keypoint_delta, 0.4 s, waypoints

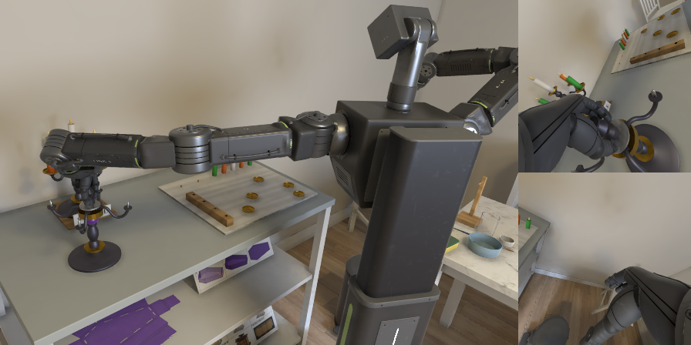R 558 359 1463, 0 100 0, -24 0 97, 81, tips 13 -10 103, 18 89 104, 3 90 105, -11 90 102, -24 88 86. L -402 534 922, 0 100 0, 4 0 -100, 27, tips 14 -20 105, 21 -60 106, 6 -59 105, -8 -33 49, -18 -33 45. Base. Camera 1543, 4 42 91, 100 -9 0

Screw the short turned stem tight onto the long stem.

R500500500500500500500500500 L499501500527499502476500496t499501500i499500500m500500500r499499504l500500503 B500500500
